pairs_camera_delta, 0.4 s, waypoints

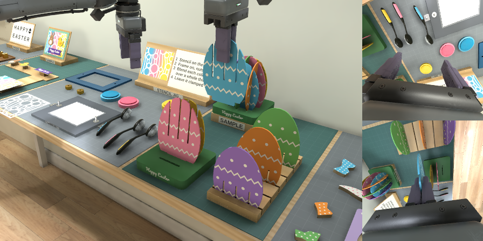R 94 -140 716, 3 86 50, -60 41 -68, 6. L -147 -178 965, -1 89 46, -39 -43 81, 94. Base. Camera 491, 1 -89 -46

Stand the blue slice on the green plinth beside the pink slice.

R: position x=-90 y=-10 z=-28 rotation rx=-0.6 ry=-0.7 rz=+0.3 grip=-6 | L: position x=+0 y=+0 z=+0 | base forward=+0 left=+0 turn_left=+0.0
